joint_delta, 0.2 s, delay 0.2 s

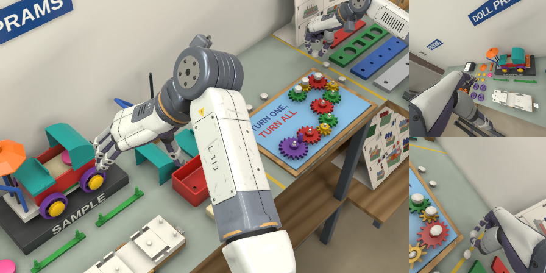R joints -39 51 59 70 80 -61 -39, 250 -776 63, 0 0 -100, 95 -30 0, 8, tips 15 30 124, 16 62 125, 6 44 68, -10 40 60, -21 40 54. L joints 99 13 -70 80 61 -97 60, 625 -2 419, 0 0 -100, -100 0 0, 96, tips 15 12 123, 21 -106 124, 4 -106 125, -13 -107 122, -28 -104 102. Torso joints 724. Base. Camera 484 548 1074, 5 -68 -73, -100 -9 1

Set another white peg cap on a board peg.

R402375573772354492781492t501510497i502489497m500500496r500501497l500500498 B500500500
